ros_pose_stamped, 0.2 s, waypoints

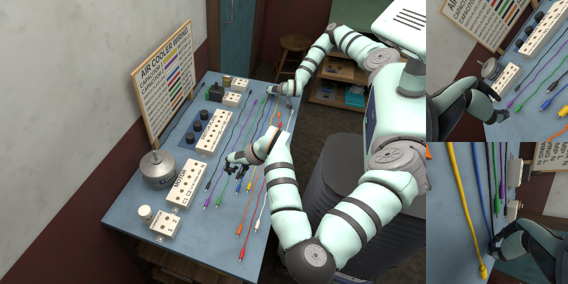R 459 -405 773, -2 -71 -71, 100 -3 0, 0, tips 12 31 104, 16 50 106, 6 38 53. L 474 241 911, 0 12 -99, -100 2 0, 12, tips 13 -22 105, 13 -56 105, 5 -37 62. Base. Camera 361 707 1581, 25 -63 -74, -94 -35 -2
right_pose: {position: {x: 0.4588, y: -0.4052, z: 0.7735}, orientation: {x: 0.664, y: 0.643, z: -0.274, w: 0.266}}
right_gripper: {position: 0.0001}
right_thumb: {thumb_x: 0.0117, thumb_y: 0.0313, thumb_z: 0.1044}
right_index: {index_x: 0.0158, index_y: 0.0502, index_z: 0.1063}
right_middle: {middle_x: 0.0055, middle_y: 0.0379, middle_z: 0.0525}
left_pose: {position: {x: 0.4737, y: 0.2409, z: 0.9114}, orientation: {x: -0.700, y: 0.712, z: 0.041, w: 0.042}}
left_gripper: {position: 0.0122}
left_thumb: {thumb_x: 0.0126, thumb_y: -0.0219, thumb_z: 0.1046}
left_index: {index_x: 0.0127, index_y: -0.0565, index_z: 0.1054}
left_middle: {middle_x: 0.0054, middle_y: -0.0369, middle_z: 0.0625}
base: {forward: 0.0000, left: 0.0000, turn_left: 0.000}

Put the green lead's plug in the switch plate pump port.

right_pose: {position: {x: 0.4586, y: -0.4046, z: 0.7729}, orientation: {x: 0.664, y: 0.643, z: -0.274, w: 0.265}}
right_gripper: {position: 0.0005}
right_thumb: {thumb_x: 0.0117, thumb_y: 0.0303, thumb_z: 0.1044}
right_index: {index_x: 0.0160, index_y: 0.0509, index_z: 0.1064}
right_middle: {middle_x: 0.0055, middle_y: 0.0380, middle_z: 0.0524}
left_pose: {position: {x: 0.4922, y: 0.2526, z: 0.8988}, orientation: {x: -0.693, y: 0.712, z: 0.078, w: 0.081}}
left_gripper: {position: 0.0124}
left_thumb: {thumb_x: 0.0124, thumb_y: -0.0223, thumb_z: 0.1038}
left_index: {index_x: 0.0128, index_y: -0.0570, index_z: 0.1050}
left_middle: {middle_x: 0.0053, middle_y: -0.0368, middle_z: 0.0617}
base: {forward: 0.0000, left: 0.0001, turn_left: 0.000}
